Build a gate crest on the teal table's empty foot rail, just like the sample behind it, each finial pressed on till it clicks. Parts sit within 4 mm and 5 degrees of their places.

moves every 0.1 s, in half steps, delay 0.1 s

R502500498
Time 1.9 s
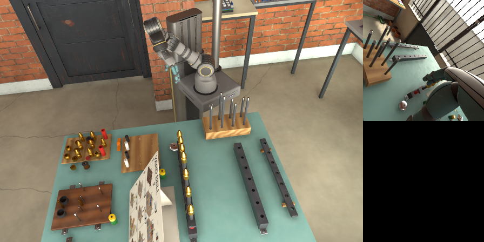C546 R476681498500600500552500415081t513490603i520589604m505590605e470687576

hold
Ri501500500
Rm501500500
Ri502500500m502500500
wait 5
R500494498
R500482498e500482500
R500464498e500464500
R502446498e500448500
R502434498e505440495
R502434498e505440493
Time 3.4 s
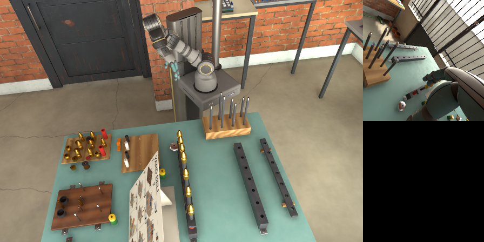C546 R475675498500600500552500415081t513490603i520589604m505590605e470679575

R502442498e503444496
R502446498e500446498
R502448498e500448502
R502450498e498448502
R502460498e493452509
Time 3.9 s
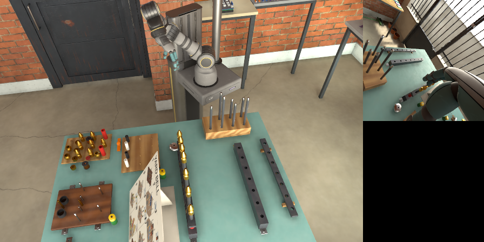C546 R475663498500600500552500415081t513490603i520589604m505590605e471668575

hold
R500490498
hold
hold
hold
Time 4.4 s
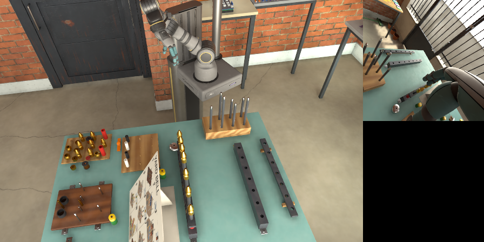C546 R475659498500600500552500415081t513490603i520589604m505590605e470664576

hold
B501497497
B503489489
B507476477
B511462464
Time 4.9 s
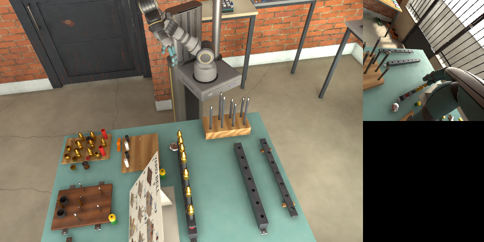C546 R471658497500600500550500413081t513490603i520589604m505590605e467664574

B514451453
B515442444
B516436438
B517432435
B517433435
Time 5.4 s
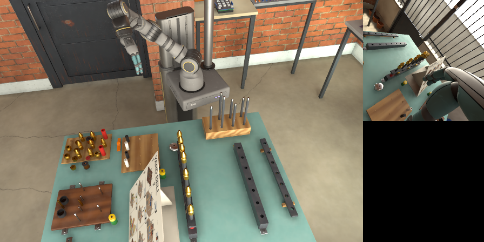C546 R431659485500600500532500405081t513490603i520589604m505590605e443664562

B516436437
B515441443
B513449451
B511460462
B507474473
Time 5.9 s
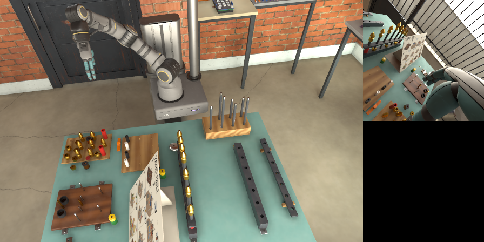C546 R392659482500600500515500401081t513490603i520589604m505590605e418664556

B504487487
hold
hold
hold
hold
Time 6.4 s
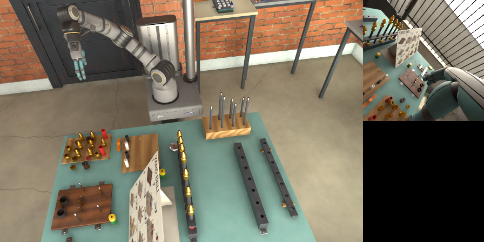C546 R388659483500600500512500401081t513490603i520589604m505590605e415664556

hold
R502496498
R504486501497504504500
R508470503495512507500
R511452506490520513500e534474517
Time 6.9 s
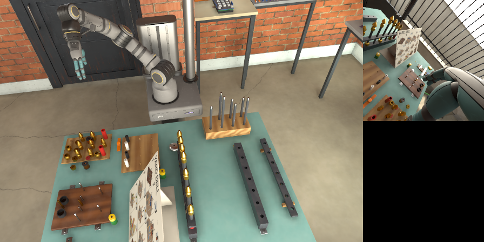C546 R388657483499600499510499401081t513490603i520589604m505590605e416663556

R519434507487526518500e552462521
R528420504485530522500e568454521
R537412495484536526500e580446517
R545410482484540530500e594444507
R552416463485542532500e604442494
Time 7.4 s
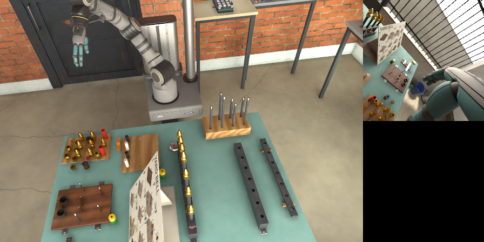C546 R393641483481598491488488401081t513490603i520589604m505590605e430654560

R555430439487542535500e610444475
R549452412489540533500e610448453
R534482386494538529500e605456430
R513520364497536524500e590466407
R482562350500534518500e570476391
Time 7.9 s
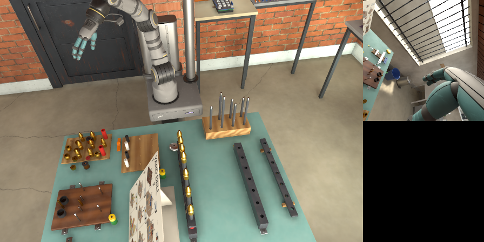C546 R401631466457590493465477409081t513490603i520589604m505590605e452644549

R449606346503534510500e543490379
R415646355504532501500e514502371
R384682375503532490500e486516371
R362712406500532482500e458528381
R347732438497534475500e436540396
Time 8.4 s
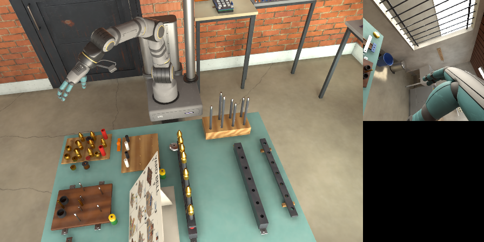C546 R385661438458590507444480420081t513490603i520589604m505590605e455644523

R346740473494534471500e419546414
R354738502491534466500e408552433
R369728528487534466500e405554455
R387710545484534468500e407554471
R408688554484534470500e415552486
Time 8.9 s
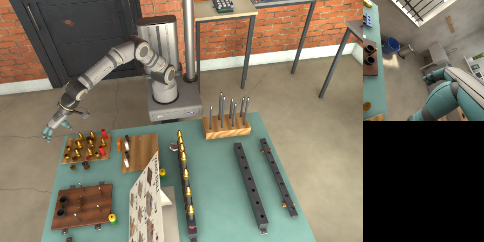C546 R356711438482598509422491438081t513490603i520589604m505590605e437655508

R428660555483530473500e426546496
R446630551485526478500e437540503
R462596541488520482500e453530506
R476562529491514489500e467522506
R488534514497508494500e483512504
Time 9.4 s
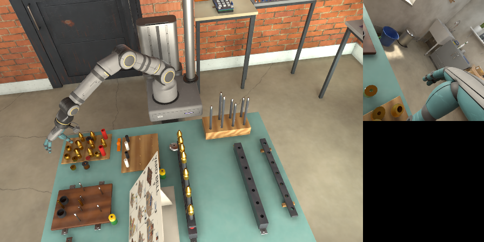C546 R345738447499600501412500453081t513490603i520589604m505590605e424663508

R497512506498504498500
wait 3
R500500498
hold
Rt500503501i500494501m500497500
Rt500508501i500489501m500491500
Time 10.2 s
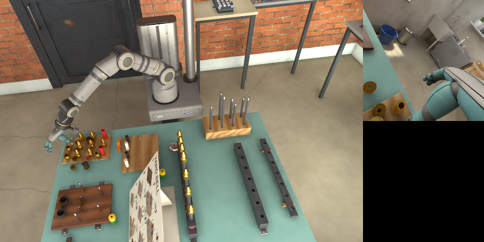C546 R344739448500600500411500455081t513490603i520587605m505589605e423664508

Rt500511501i500486501m500488500
Rt500512500i500488500m500488500
Rt500511500i500489500m500488500
Rt500511500i500495500m500488500
Rt500506500i500496500m500495500
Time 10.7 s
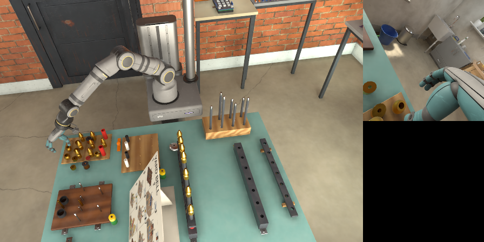C546 R344739448500600500411500455050t513507605i520569606m505570605e423664508

Rt500505500i500497500m500495500
Rt500500499i500499500m500499500
Rt500505500i500498500m500497500
Rt500502500m500499500
Rt500503500i500498499m500498499
R502500500t499500500i500500499m501500500
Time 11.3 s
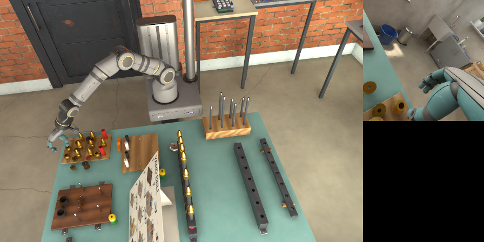C546 R344739448500600500411500455039t513513604i520565605m505565605e423664508

R504508499t499500500m500501500
R504518499t500499500i500501500m500501500
R505534497
R504548499
R504564499
R502574498
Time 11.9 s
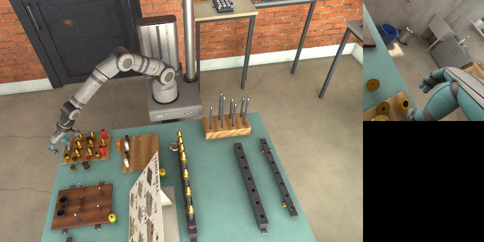C546 R345745448500600500411500455041t513513604i520566605m505566605e422666507

R502568498
R500552500
R500528500
hold
hold
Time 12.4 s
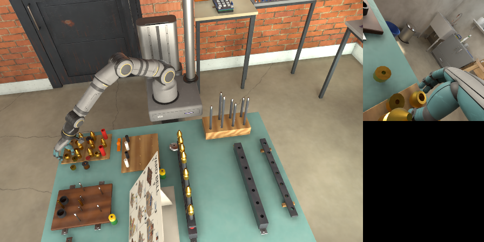C546 R345757448500600500411500455041t513513604i520566605m505566605e420670504

hold
Rt500504500i500497500m500497500
Rt500509500i500492500m500492500
Rt500512500i500489500m500488500
Rt500511500i500489500m500489500
Rt500503499i500499500m500499499
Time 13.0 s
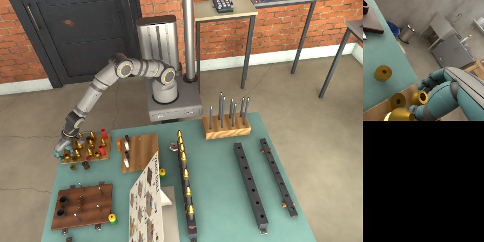C546 R345757448500600500411500455023t513521605i520557605m505557605e420670504

Rt501505498i500500499m500499498
Rt501509497i499499499m500497498
hold
R502496500i499496499m500495499
R500482500
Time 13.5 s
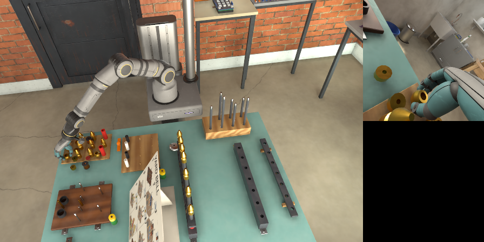C546 R345757448500600500411500455021t513524604i520557605m506558605e421670504

R502462500
R502432498
R508410499500498500500
R520406499500494500500
R539416497500490500500
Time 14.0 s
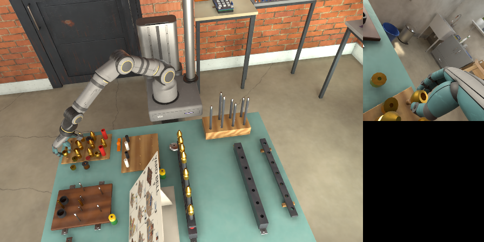C546 R346746448500600500411500454021t513523604i520557605m506557605e423664507

R563434495500484500500
R586446494500480500500
R608452493500474500500
R620450492500472500500t499508498
R626446491500468500500
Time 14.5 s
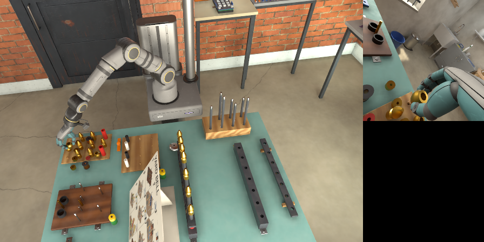C546 R361733447499600500418499443021t513523604i520557605m506557605e434653515

R628446492500468500500
R628446492502468500500
R630446492502470500500
R630446492502468500500
R631444490500468498500
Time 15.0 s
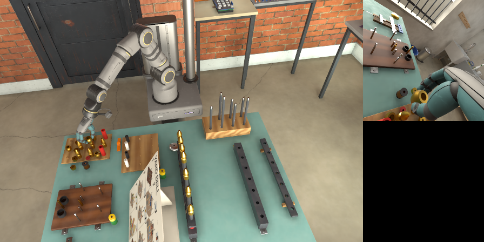C546 R388721445499600500432499426021t512524604i519556605m506557605e449645526

R629444490500468498500
R629446490500468498500
R628446492500468500500
R629446490500468500500
R628444492500470498500
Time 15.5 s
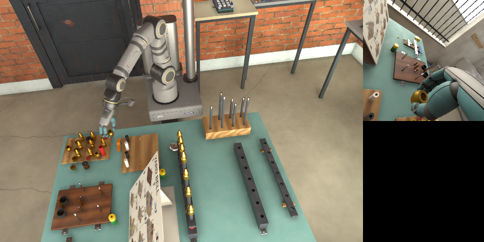C546 R415710443498600499451499413021t512524604i519556604m506557605e462642536

R629444490500470498500
R628446492500468498500e540504534
R628446492502468500500
R628446492502468500500
R627446489500468500500
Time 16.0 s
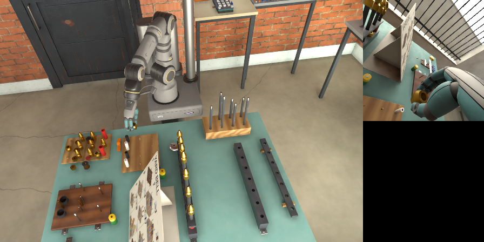C546 R442699442498600499472499404021t512524604i519556604m506557605e470643543

R627446489500468500500
R627446489500468498500t500507499i500496500m499494498
R626450491500470500500
R626458491500470498500
R622476491500470500500t501510498i500496499m500494498
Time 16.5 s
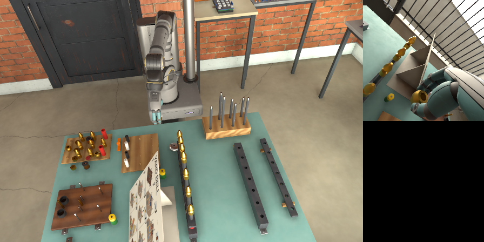C546 R469688440498600499494499400021t512523604i520556605m505557605e471643545

R616498490500470498500
R610528491500472500500
R606552492500474500500
R604574492500474500500
R602588492500474498500
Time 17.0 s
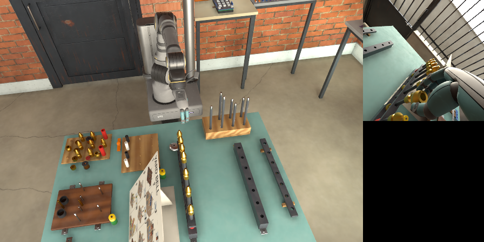C546 R493691439498600499515499401020t513523604i520555605m505557605e468643540

R600594492500476498500
R600596494500476498500
R600594494500476500500
R600594494498474500500
R600596494498474500500
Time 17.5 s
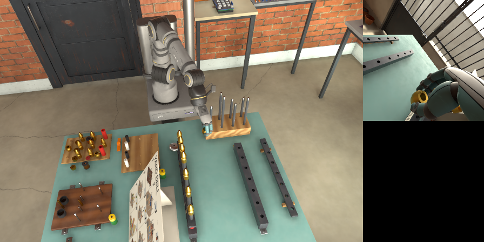C546 R514710437498600499532500405020t513523604i520555605m505557605e463644524

R600596494498474498500
R600596494500476498500
R598596491500476500500
R596594493500476500500e544554413
R592590493500478500500e547558424
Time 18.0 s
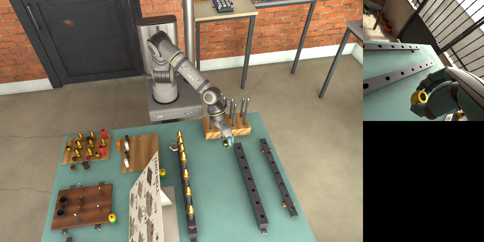C546 R535730436499600499548499413020t513523604i520555605m505557605e468653504

R580578493498480500500
R566562493498484500500
R543544494498488500500
R527526496
R512512498
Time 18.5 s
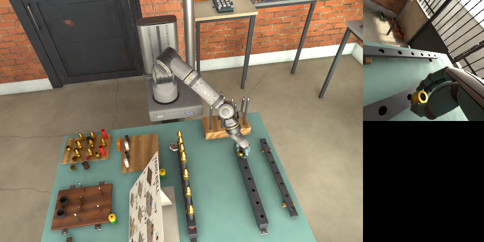C546 R550745435499600498559499419020t513523604i520555605m505557605e476662494

R504504499500498500500
hold
hold
hold
hold
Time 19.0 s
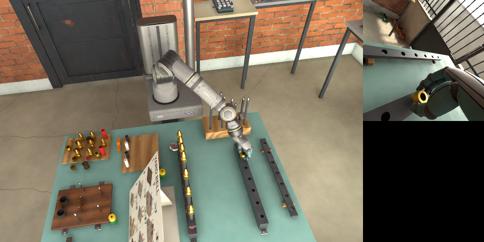C546 R552746435499600498560499420020t513523604i520555605m505557605e476663493

hold
R498496500
R496496499
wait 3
R498500498503500496500
R498502498505500495500
R498504498507500493500
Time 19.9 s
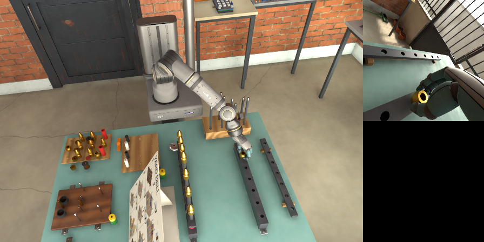C546 R551746435499600499560499420020t513523604i520555605m505557605e476663493

R496504497507500493500
R498506498
R496506497
hold
hold
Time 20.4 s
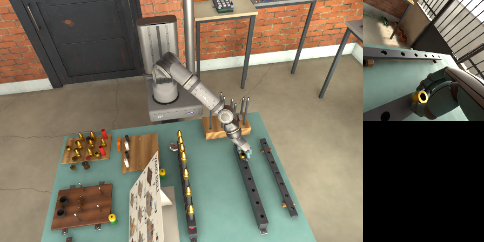C546 R551747434503600502560500420020t513523604i520555605m505557605e474664492

hold
Ri499496499
hold
Rt500507498i499497499m500495499
Rt500503500i500499500m500498500
Rt500499500i500501500m500501500
Rt500499500i500501500
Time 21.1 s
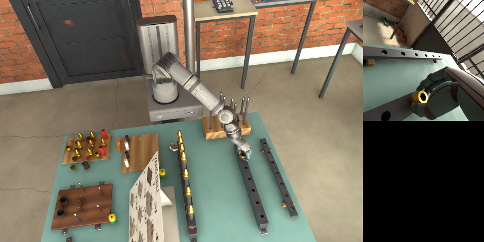C546 R551748434503600502560500420021t512522605i520556605m505557605e474664492

Rt500498500i500502500m500502500
Rt500498500i500503500m500503500
Rt500495500i500505500m500505500
Rm500503500
Ri500503500
hold
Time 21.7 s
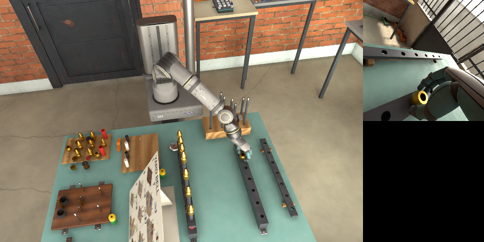C546 R551748434503600502560500420032t512517605i520562605m505562605e474664492

R500496500
R500486500
R500468500m500501500
R498436502
R499410506
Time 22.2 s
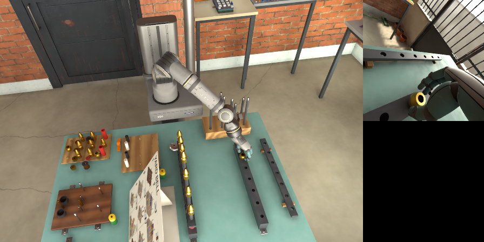C546 R551743434503600502560500420034t512516605i520562605m505563605e473663493

R501394522
R504396543500498500500
R506406572e480452556
R507418594500496502500e483450566
R509426608500496502500e486450575
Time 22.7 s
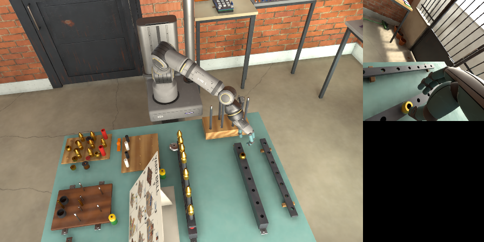C546 R552723444503600502561500421034t512516605i520562605m505563605e469654502

R510430615500494502500
R512430615500496502500
R510430615500496502500
R510430615500496502500
R510430615500496502500
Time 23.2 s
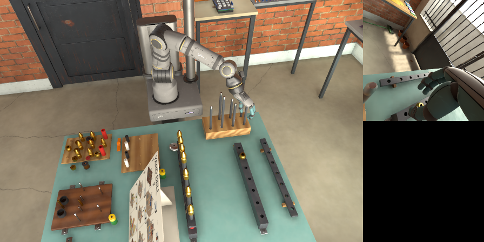C546 R555708468502600501563500423034t512516605i520562605m505563605e467645522

R511432613499494504500
R513436613
R513442609500494502500
R510456600
R506490575500496500500
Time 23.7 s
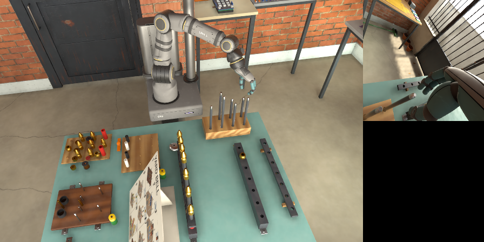C546 R558695492500600500566500425034t512516605i520562605m505563605e471644549

R501530549
R501566522
R499582508
R498574500
R498556498
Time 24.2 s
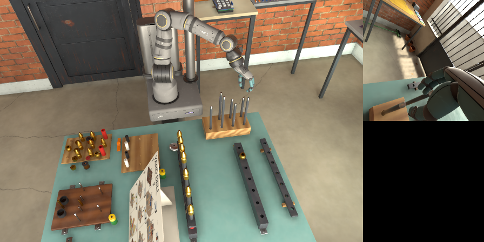C546 R558707499500600500567500426034t512516605i520562605m505563605e471644553

R498530498
hold
hold
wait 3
R499500496
hold
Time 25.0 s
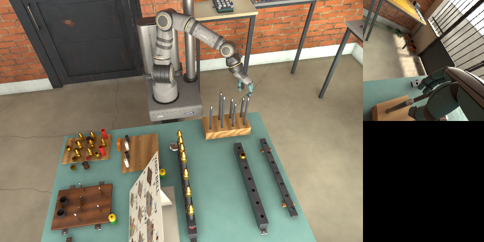C546 R558711499500600500567500426034t512516605i520562605m505563605e472644552

hold
hold
hold
R498510498t500506500i500496500m500495500
R498524498
R499552496502500500500i500495500m500495500
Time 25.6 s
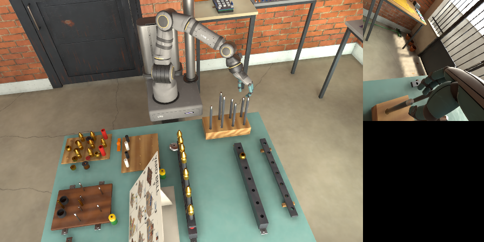C546 R559712498500600500567500426027t512520605i520559605m505560605e472644552

R499574496t500505500i500496500m500495500
R499590494t500505500i500496500m500495500
R499594496502500498500i500496500m500495500
R499578496t500505500i500495500m500495500
R499556496t500505500i500495500m500495500
